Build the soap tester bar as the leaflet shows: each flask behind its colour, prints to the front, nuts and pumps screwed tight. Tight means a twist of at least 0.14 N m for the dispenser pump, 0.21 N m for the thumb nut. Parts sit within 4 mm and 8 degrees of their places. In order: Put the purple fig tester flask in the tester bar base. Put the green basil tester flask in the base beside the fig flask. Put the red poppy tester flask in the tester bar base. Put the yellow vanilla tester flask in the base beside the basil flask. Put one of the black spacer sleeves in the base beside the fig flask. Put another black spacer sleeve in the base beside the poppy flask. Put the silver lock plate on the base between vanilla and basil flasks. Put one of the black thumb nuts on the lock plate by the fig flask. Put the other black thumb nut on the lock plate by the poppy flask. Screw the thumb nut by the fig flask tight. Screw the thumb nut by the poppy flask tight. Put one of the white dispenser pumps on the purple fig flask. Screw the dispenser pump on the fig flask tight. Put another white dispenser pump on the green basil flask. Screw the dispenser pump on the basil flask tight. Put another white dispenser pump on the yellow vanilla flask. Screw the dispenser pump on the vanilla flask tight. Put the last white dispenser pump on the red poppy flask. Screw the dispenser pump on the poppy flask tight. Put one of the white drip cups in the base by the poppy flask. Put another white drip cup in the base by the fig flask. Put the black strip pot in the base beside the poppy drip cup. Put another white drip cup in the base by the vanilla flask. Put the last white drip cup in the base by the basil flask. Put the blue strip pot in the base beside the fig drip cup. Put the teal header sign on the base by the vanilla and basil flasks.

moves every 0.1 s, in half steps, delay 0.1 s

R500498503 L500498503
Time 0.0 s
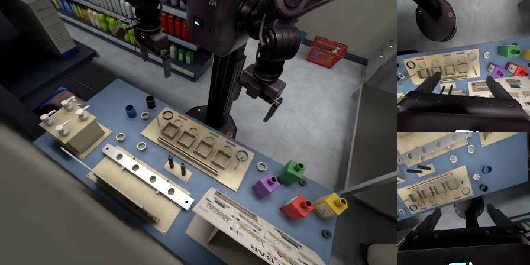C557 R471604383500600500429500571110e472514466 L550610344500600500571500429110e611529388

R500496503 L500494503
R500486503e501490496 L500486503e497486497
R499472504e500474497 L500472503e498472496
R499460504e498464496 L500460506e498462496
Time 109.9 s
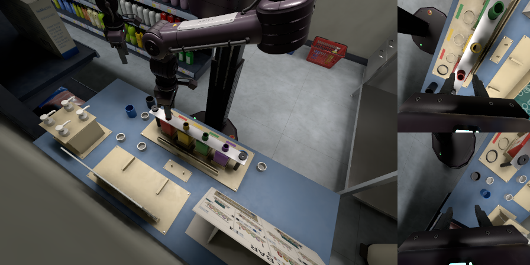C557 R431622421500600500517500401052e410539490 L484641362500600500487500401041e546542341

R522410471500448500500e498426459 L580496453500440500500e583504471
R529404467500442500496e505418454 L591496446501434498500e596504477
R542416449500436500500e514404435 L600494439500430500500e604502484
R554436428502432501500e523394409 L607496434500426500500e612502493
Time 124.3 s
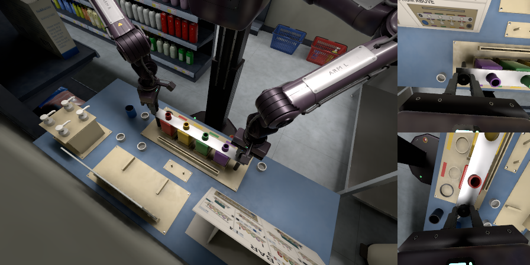C557 R463651375500600500476500403028e420556429 L551652320500600500422500563027e611546342

R500498503500602500500e502496494 L500498503500604500500
R500498503500604500500 L500498503500602500500
R500498503500604500500e503502497 L500498503500602500500
R500498503500604500500e502494494 L502498504500604500500
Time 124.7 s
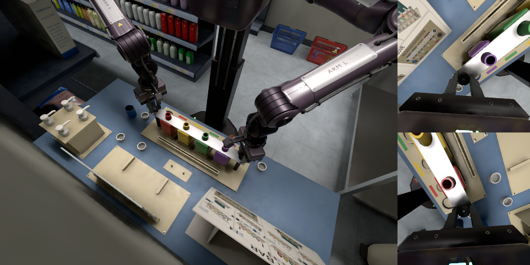C557 R463652375500600500414500448028e421556429 L550652320500600500489500599027e610544342

R500500503500602500500 L502498504500604500500
R500500503500602500500e501500498 L502498504500602500500
R499500502500596500510 L502498504500596500511
R499500502500560500500e501502498 L502498504500560500500
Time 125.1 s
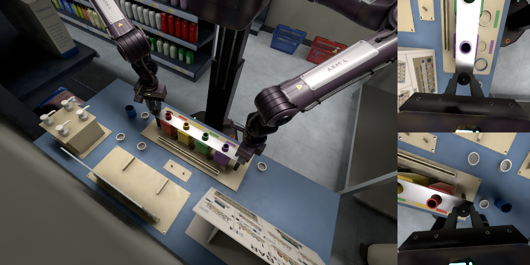C557 R463652375500600500403500523028e421556428 L550652321500600500562500578027e609541341

R499500502500522500500
L500498503500502500500
hold
hold
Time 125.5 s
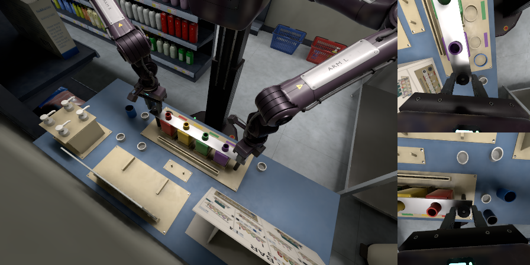C557 R463652375500600501408500540038e421556428 L551652321500600500575500566038e609541341

hold
L500496503500500500500
L500498503
hold
R500498503
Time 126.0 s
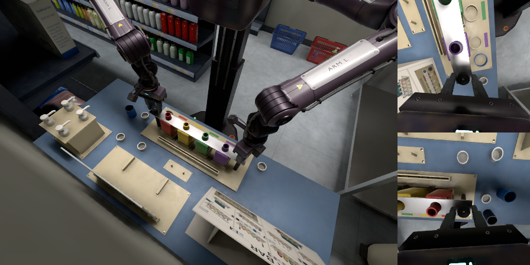C557 R463652375500600501408500540038e421556428 L551652321500600500575500566038e609541341

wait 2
R499498504498456499500 L499498504500456500500
R499498504498412499500 L499498504500412500500
R499498502500398500500e503476487 L500498503500398500500e496508499
R500500503500398500500 L502498501500398500500
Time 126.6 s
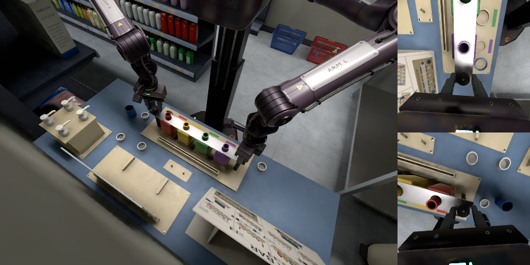C557 R463652375500600500400500508038e420554428 L550652321500600500550500587038e610542342

R502498501499398502500 L500498500500398500500
R500498503500398500500e506476487 L500498503500396500500
R500498503500396500500 L499496504500396500500
R497500503500396500500e509472484 L497498503498398499500
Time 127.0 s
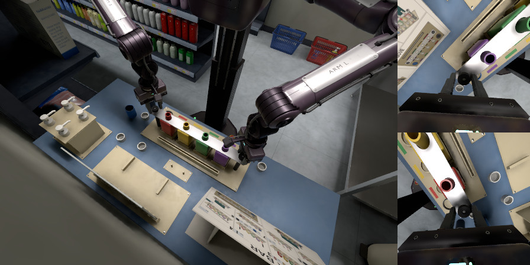C557 R464652375500600501423500436038e421549426 L551652320500600500474500597038e611544342

R499500504500396500500 L499498502498398499500
R500498503498398499500 L500498503500396500500
R500498503498398499500e507474485 L500498503500396500500
R500498503500396500500 L500498503500398500500
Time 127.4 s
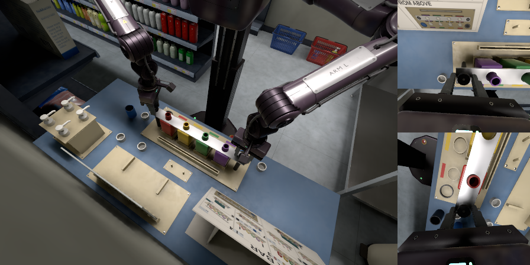C557 R463652375500600500491500400038e423543423 L551652320500600500413500550038e612547343

R500498503500396500500 L500498503500398500500e494504498
R500498503500398500500 L500498503500396500500
R500498503498398499500e517470483 L500498503500396500500
R499498502498398499500e511484491 L502498504500398500500
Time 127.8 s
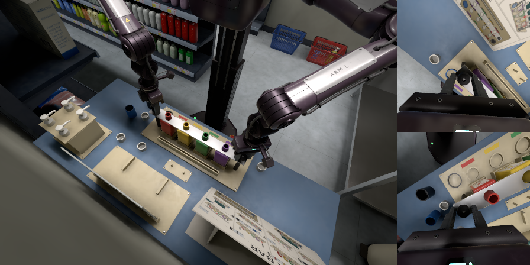C557 R464652375500600501564501424038e425537420 L551652320499600500403500474038e612548343

R499498502499396502500e503498497 L500498503500398500500
R499498504500396500500e501504498 L499498504501396498500
R499500504500398500500e501502498 L499498504501396498500
R499500504500398500500e503502497 L499498504498398499500
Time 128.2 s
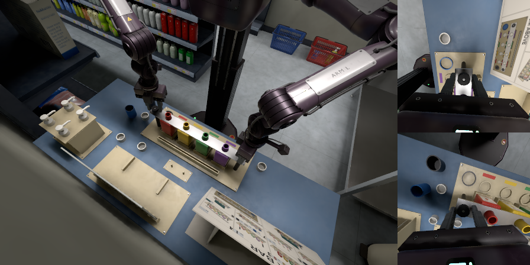C557 R464651375500600500600500492038e426535419 L551652320499600500450500413038e613550344

R499498502498398499500e503500497 L500498503498398499500
R500498503498398499500e503498497 L500498503500398500500
R500500503500396500500e503506497 L500498503500396500500
R500500503500396500500e504504495 L500498503500396500500
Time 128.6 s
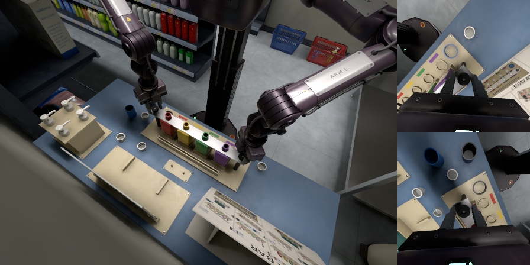C557 R463652375500600500577500564038e426534419 L551652321500600500525500403038e614552345

R500498503500398500500e503504497 L499500504500398500500
R499498502500398500500e501504498 L497498503500398500500
R499500504500396500500e503502497 L499498504500396500500
R499498504500404500462 L500496503500404500462
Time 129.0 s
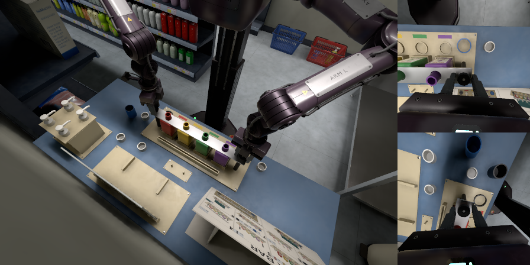C557 R464652375500600500509500600038e426535419 L551652321500600500586500450038e614554345

R500498503500440500500 L500498503500440500500
hold
hold
hold
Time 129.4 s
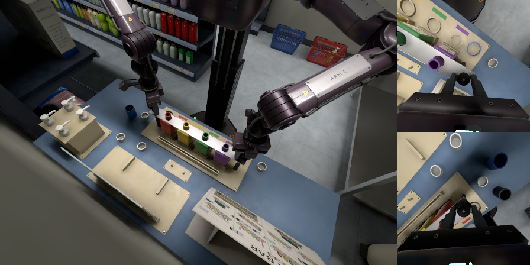C557 R464652375500600500463500593038e428533418 L551652321500600500600500494028e614555345

hold
hold
hold
R499500502498544499500 L500498503500544500500
R499500502498586499500 L500498503500586500500
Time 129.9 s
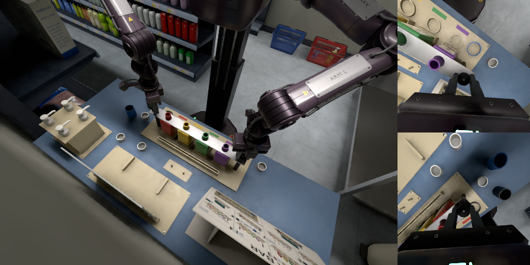C557 R464652375500600500463500593028e428533418 L551652321500600500600500494027e614555345

R499500502500602500500 L500498503500602500500e494490495
R499500502500604500500 L500498503500604500500
R497500503500604500500 L500498503500604500500
R497500503499604502500 L500498503500602500500
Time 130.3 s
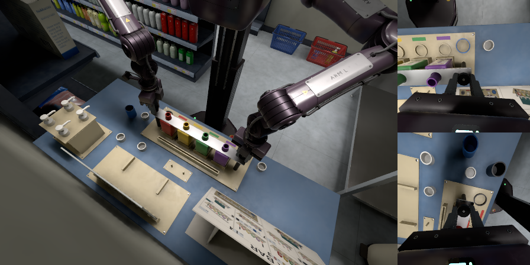C557 R464652375500600500533499594028e424539421 L551652321500600500571500430027e614553345

R499500504499604502500 L500498503500602500500
R499500504500602500500 L500498503500604500500e494490495
R499500504500602500500 L500498503500604500500
R499500504500604500500 L500498503500604500500
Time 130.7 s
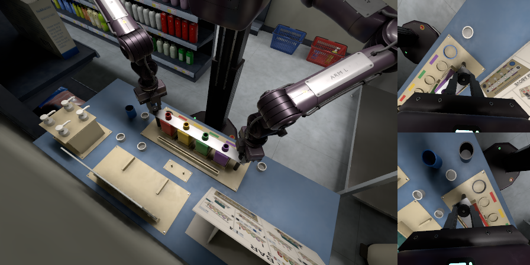C557 R463652375500600500590500543028e422545424 L551652320500600500501500400027e614551344

R499500504500604500500e499520504 L500498503500602500500
R499500504500602500500 L499498504500602500500e488490492
R499500504500602500500 L499498504502604501500
R499500504500604500500 L499498504502604501500
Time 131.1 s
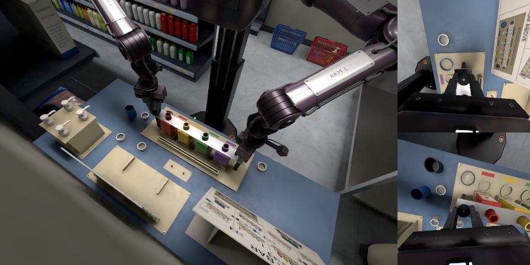C557 R463652375500600500594500467028e421550426 L551652320500600500430500428027e613550344

R500500503500604500500 L499498504500604500500
R500500503500602500500 L499498504500604500500e490490494
R500500503500602500500e503510500 L499498504500602500500
R500500503500604500500e503502497 L499498504500602500500
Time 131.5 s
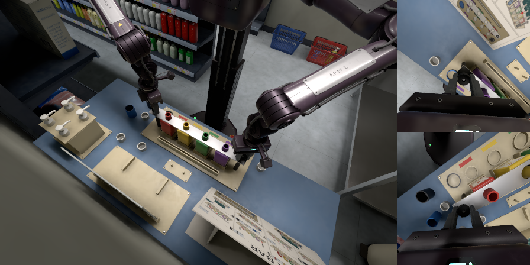C557 R463652375500600500543500410028e421556429 L551652320500600500400500499027e612548343

R500500503500604500500e504504495 L499498504500604500500
R500500503500602500500e504496493 L500498506500604500500
R500500503500602500500 L500498506500604500500
R500500503500604500500e503502497 L500498506500602500500
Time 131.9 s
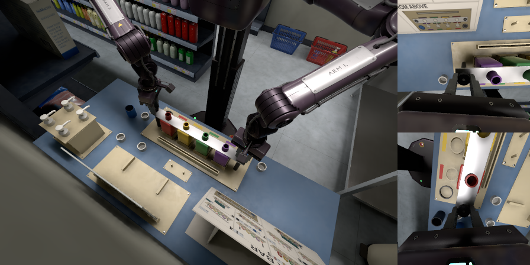C557 R463652375500600500467500406028e421556428 L550652320500600500429500570027e611545342

R500500503500604500500e501502498 L502498504500602500500
R500500503500604500500e502496494 L502498504500604500500
R500500503500604500500e502496494 L502498504500604500500
R500500503500604500500 L502498504500604500500
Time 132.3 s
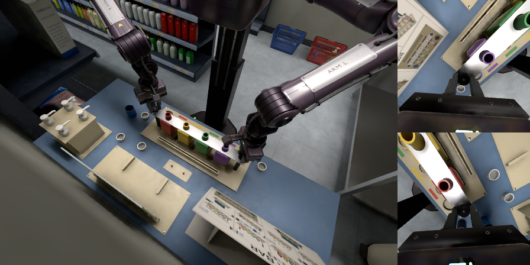C557 R463652375500600500410500457028e421556428 L550652320500600500499500600027e610543342

R500500503498602499500e503500497 L502498504500602500500e485484493
R499500502498596499510 L502498504500596500511
R499500502500560500500 L502498504501560498500
R499500502500522500500 L502498504501520498500
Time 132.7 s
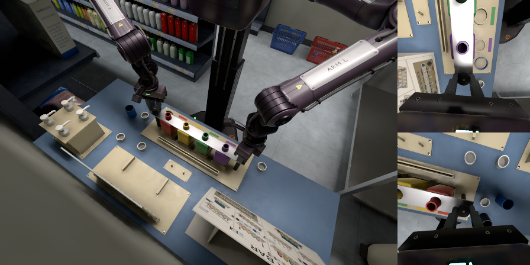C557 R463652375500600500405500531028e421556428 L550652321500600500569500573027e609540341

hold
L503498503500500500500
hold
hold
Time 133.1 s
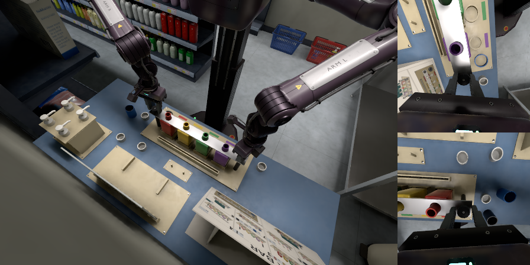C557 R463652375500600500408500540038e421557429 L550652321500600500575500566027e609540341

L500498503
hold
hold
hold
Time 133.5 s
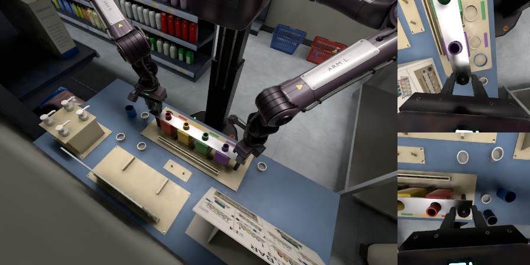C557 R463652375500600500408500540038e421557429 L551652321500600500575500566038e609540341

hold
L499498502
hold
L497498503
hold
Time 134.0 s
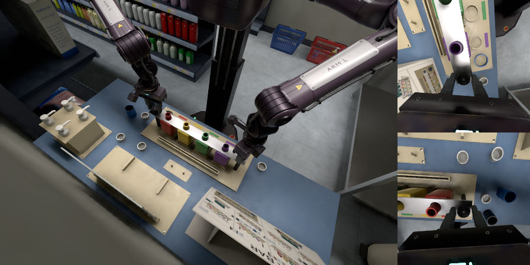C557 R463652375500600500408500540038e421557429 L551652321500600500575500566038e608540341

hold
hold
R500498503500456500500 L500498503500456500500
R500498503500412500500e502478489 L500498503500412500500
R500498503500398500500 L499498502500398500500
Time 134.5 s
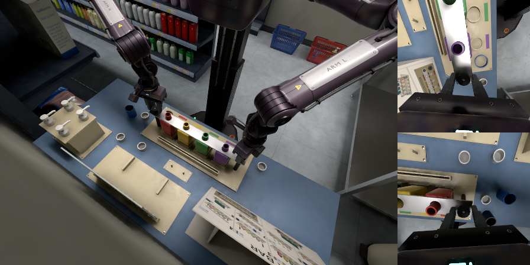C557 R463652375500600500404500527038e421556428 L550652321500600500566500575038e609541341

R500498503498398499500 L499498502500398500500
R500500503498398499500e503478490 L500498503500398500500
R497500503500396500500 L500498503498396499500
R500498503500396500500 L500498503498396499500
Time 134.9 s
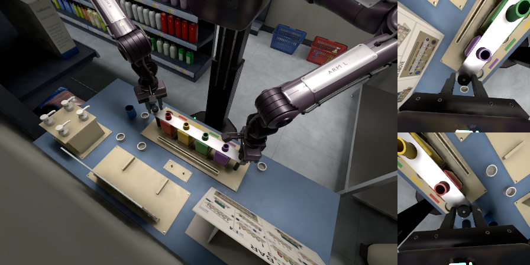C557 R463652375500600500412500452038e421551427 L550652320500600500494500600038e610544342

R500498503500398500500e507472485 L500500503500398500500e494506498
R500498503500398500500 L499498502500398500500
R499498502499396502500 L499496502500398500500
R499500504500396500500e510474485 L500498503500396500500
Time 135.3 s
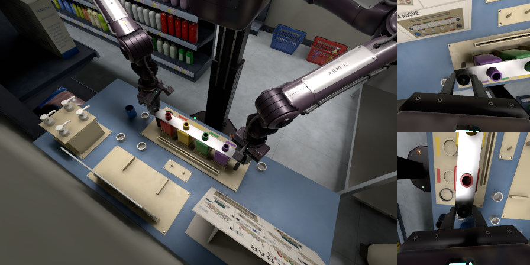C557 R463652375500600501472500404038e422545424 L550652320500600500425500566038e611545342

R499498504500398500500 L500498503500396500500
R500498503498398499500 L500498503500398500500
R500498503498398499500 L502498504500398500500e496506499
R500498503500398500500e508490491 L500498503498396499500
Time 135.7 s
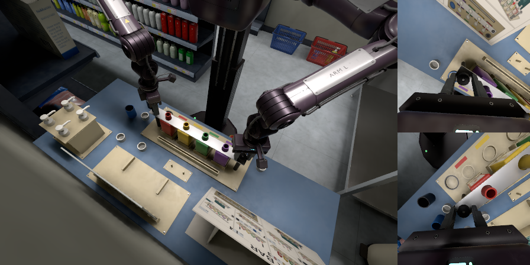C557 R463652375500600500548500412038e424539421 L550652320499600500400499494038e612548343

R499498502500396500500e503506497 L499498502498396499500
R499500502500396500500 L499500504500398500500
R499500502500398500500 L499498504500398500500
R500498503498398499500 L500498503500396500500
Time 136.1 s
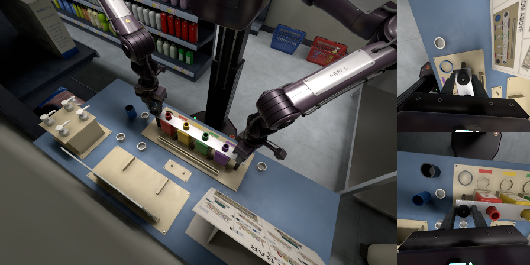C557 R463652375500600500596500472038e425537420 L550652320500600500434500425038e613549344

R502498504498396499500e501496498 L502498504500396500500
R499498504500396500500e500508500 L502498504500398500500
R499500504500398500500e503502497 L497498503500398500500
R497500503500398500500e503500497 L497498503500398500500
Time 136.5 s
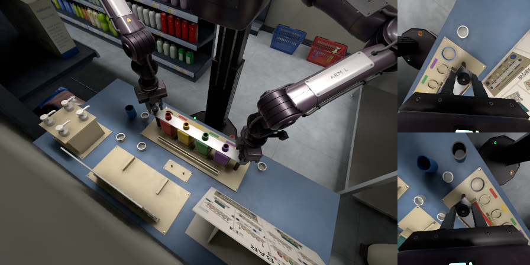C557 R464652375500600500587500548038e426535419 L551652320500600500507500400038e614552345

R499498502500398500500e504498495 L500498503500396500500
R500500503500396500500e503504497 L502498504500396500500
R500498503500396500500 L500498503500398500500
R500498503500398500500 L497498503500398500500e496506499
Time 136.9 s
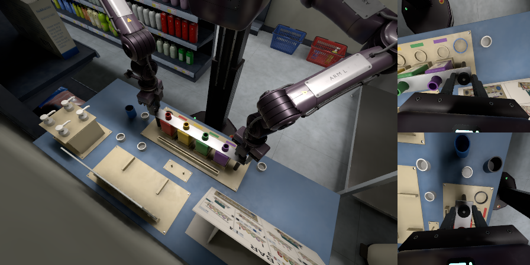C557 R463652375500600500528500596038e427535419 L551652321500600500575500434038e614554345

R500498503498404499462 L499498504500404500462
R500500503498440499500 L500498503500440500500
R499500504500480500500
L497498503500498500500
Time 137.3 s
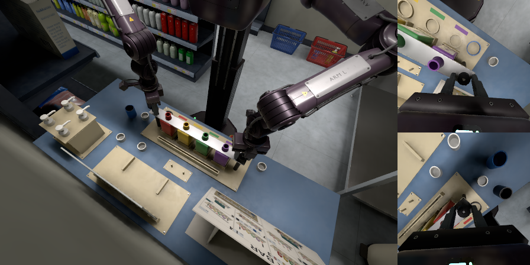C557 R463652375500600500464500593038e429530417 L551652321500600500600500493038e614555345

R500498503 L497498503500500500500
hold
hold
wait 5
R500498503500542500500 L497498503500544500500
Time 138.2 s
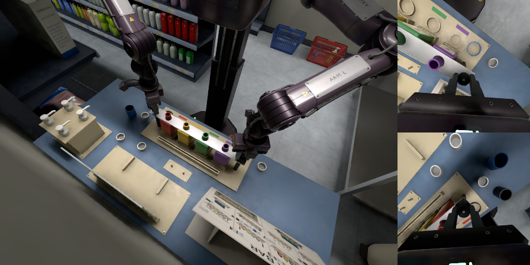C557 R463652375500600500463500593028e429530417 L551652321500600500600500494027e614555345

R500498503500586500500 L499498502500588500500
R500498503500602500500 L499498502500602500500e492490493
R500498503500604500500 L499498502500604500500
R500498503498604499500 L499498502500604500500
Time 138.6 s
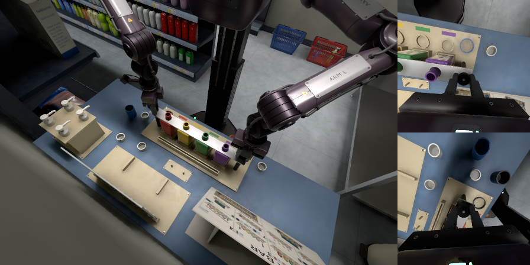C557 R463652375500600500514500599028e427535419 L551652321500600500584500446027e614554345

R500498503498604499500 L499498502500604500500
R500498503500604500500 L499498502500604500500
R500498503500604500500 L499498502500604500500e492488493
R500498503498604499500 L499498502500604500500
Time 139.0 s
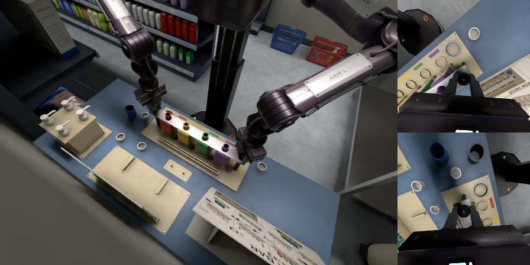C557 R463652375500600500580500560028e423542422 L551652320500600500521500402027e614553345

R500498503498602499500 L499498502500604500500
R500498503500602500500 L497498503502602501500
R500498503500602500500 L497498503502602501500
R500498503500604500500e499520507 L497498503500604500500e491488492
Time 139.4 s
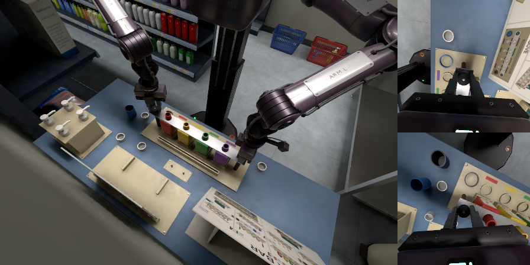C557 R463652375500600500599500486028e422548425 L551652320500600500445500416027e613551344

R500498503500604500500 L497498503500604500500
R500498503500604500500 L497498503502604501500
R500498503500602500500 L497498503502602501500
R500498503500602500500 L497498503500602500500
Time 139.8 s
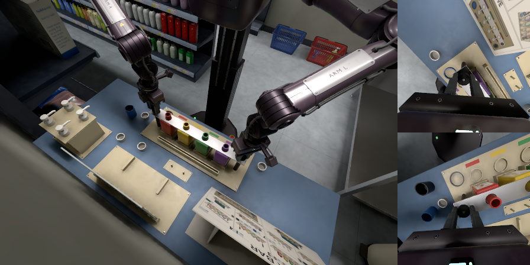C557 R463652375500600500560500420028e421553427 L551652320500600500402500480027e612548343

R500498503500604500500e500514503 L497498503500604500500e488488495
R500498503500604500500e501494496 L497498503500604500500
R500498503500602500500 L497498503500604500500
R500498503500602500500e500500500 L497498503500602500500
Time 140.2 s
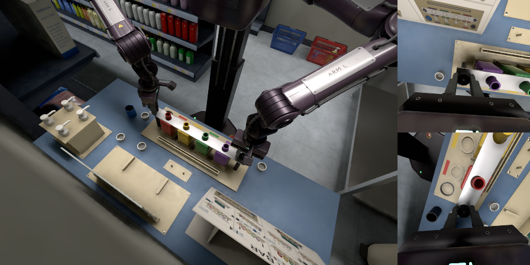C557 R463652375500600500485500401028e421556428 L551652320500600500416500555027e611546342

R500498503498604499500e501500498 L497498503500602500500
R500498503500604500500e501500498 L497498503500604500500
R500498503500602500500e501500498 L497498503500604500500
R500498503500602500500e501502498 L497498503500602500500
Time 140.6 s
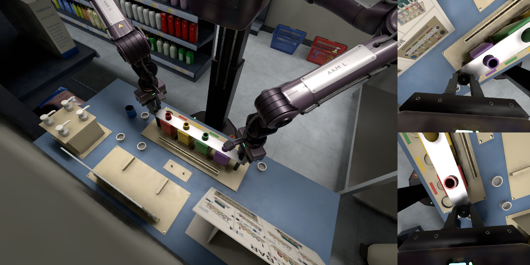C557 R463652375500600501420500440028e421556428 L550652320500600500480500598027e610544342

R500498503500604500500e501496496 L499498504500602500500
R500498503500604500500 L499498504500604500500
R500498503499596502510 L500498503500598500511
R500498503499560502500 L500498503500560500500e490488494
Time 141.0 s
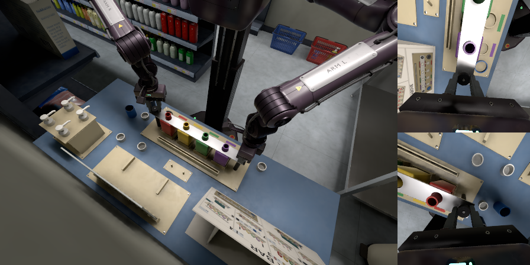C557 R463652375500600501401500514028e421557429 L550652321500600500555500584027e609542341

R500498503500520500500 L499498502500520500500
L500498503
hold
hold
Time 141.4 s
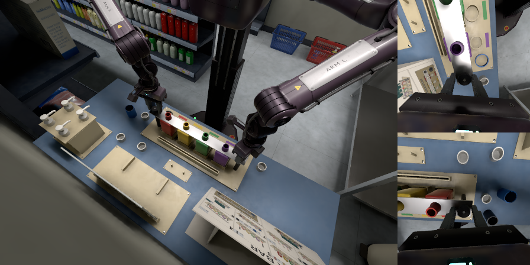C557 R463652375500600500408500540038e421558429 L550652320500600500575500566038e608540341

hold
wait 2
R500500503500456500500 L500498503500456500500
R500500503500414500500e502476486 L499498502500414500500
R500498503500400500500 L499498502500398500500
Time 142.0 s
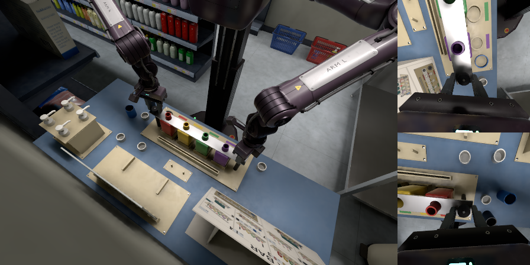C557 R464652375500600500404500527038e421558429 L550652321500600500565500576038e609541341

R500496503500398500500 L500498503500396500500
R499498504500396500500 L500498503500396500500e494508498
R497500503500396500500 L499498504500398500500
R497500503500396500500e506476487 L497498503500398500500
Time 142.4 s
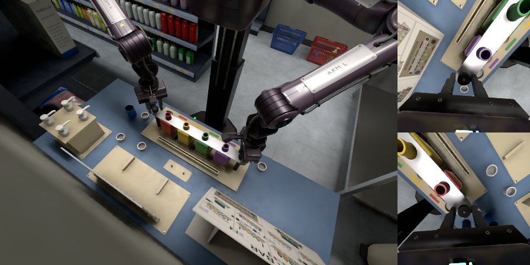C557 R464652375500600501412500452038e421552427 L551653320500600500493500600038e610544342

R500498503498398499500 L500498503500396500500
R500498503498398499500 L502498501498396499500
R500498503500396500500e509472484 L500498503498398499500
R500498503500396500500 L499498502500398500500
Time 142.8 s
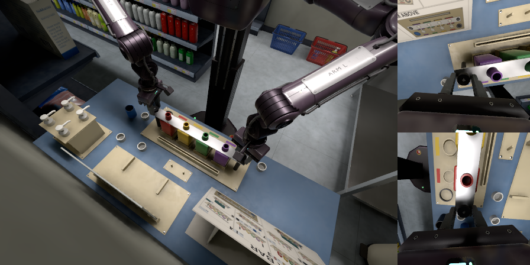C557 R464652375500600500472500404038e422547425 L550652320500600500425500566038e611546342

R500498503500398500500 L500498503500398500500
R499498502500398500500e512472484 L500498503500396500500e496506499
R500500503500398500500 L500498503500396500500
R500500503498396499500e509480489 L500498503500398500500
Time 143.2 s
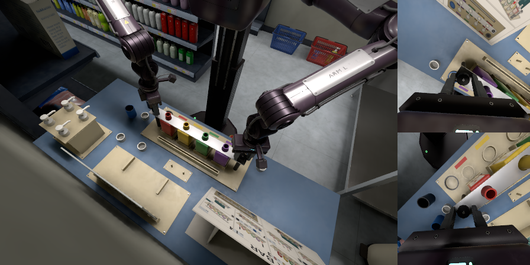C557 R464652375500600501548501412038e424541421 L550652320500600500400500493038e612548343

R500498503498396499500e503492497 L500498503500398500500
R497498503500398500500e503502497 L499498504500398500500
R497498503500398500500e504498495 L499498504501396498500
R500500503498398499500e500504500 L500498503501396498500
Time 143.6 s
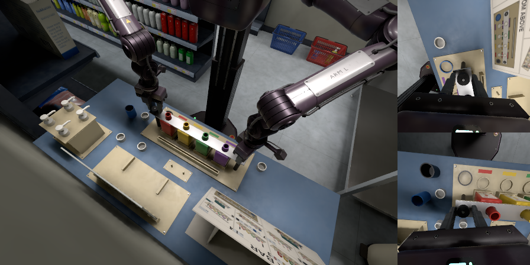C557 R464652375500600500596500472038e425538420 L551652320499600500434500425038e613550344

R500498503498398499500e499504502 L500498503498398499500
R499498504500396500500e501504498 L499498504498398499500
R500498503499396502500 L499498504500398500500
R500500503500398500500 L500500503500398500500
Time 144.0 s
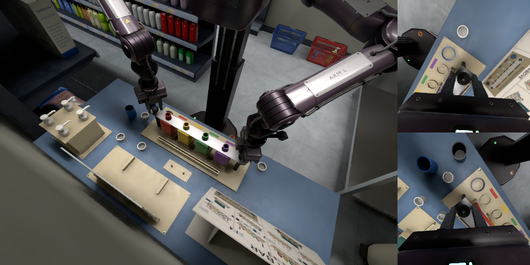C557 R463652375500600500588500548038e425538420 L551652320500600500506500400038e613552344

R500498503500398500500e513480488 L500498503500404500462
R500498503498396499500e504494495 L500498503500440500500e493502496
R499498504500396500500e503500497 L500498503500478500500
R497500503500398500500
